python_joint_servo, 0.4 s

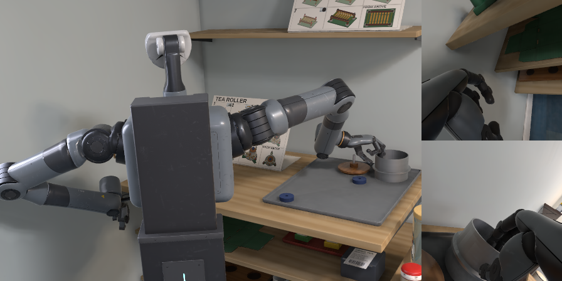R joints 80 86 -124 87 40 -77 135, 511 -702 885, -2 -52 -85, -2 -85 52, 26, tips 17 26 124, 25 68 124, 6 68 124, -13 40 67. L joints -6 75 -48 131 -3 -54 85, 401 258 722, 0 0 -100, -100 -9 0, 16, tips 18 -24 107, 26 -69 109, 6 -44 75, -13 -40 67. Torso joints 600. Base. Camera -1278 -102 1530, 96 1 -29, -1 -100 -7
right.servo_j([1.397, 1.498, -2.167, 1.512, 0.703, -1.344, 2.362])
right.gripper.move(0.026)
right.move_thumb(0.017, 0.026, 0.124)
right.move_index(0.025, 0.068, 0.124)
right.move_middle(0.006, 0.068, 0.124)
right.move_ring(-0.013, 0.040, 0.067)
left.servo_j([-0.102, 1.309, -0.843, 2.283, -0.044, -0.937, 1.476])
left.gripper.move(0.016)
left.move_thumb(0.018, -0.024, 0.107)
left.move_index(0.026, -0.069, 0.109)
left.move_middle(0.006, -0.044, 0.075)
left.move_ring(-0.013, -0.040, 0.067)
torso.move(0.600)
base.move(0.000, 0.000, 0.000)

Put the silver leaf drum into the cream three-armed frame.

right.servo_j([1.392, 1.494, -2.168, 1.510, 0.702, -1.342, 2.367])
right.gripper.move(0.020)
right.move_thumb(0.017, 0.031, 0.124)
right.move_index(0.025, 0.064, 0.124)
right.move_middle(0.006, 0.063, 0.124)
right.move_ring(-0.013, 0.040, 0.066)
left.servo_j([-0.101, 1.309, -0.842, 2.283, -0.043, -0.937, 1.475])
left.move_index(0.026, -0.068, 0.109)
left.move_middle(0.006, -0.044, 0.074)
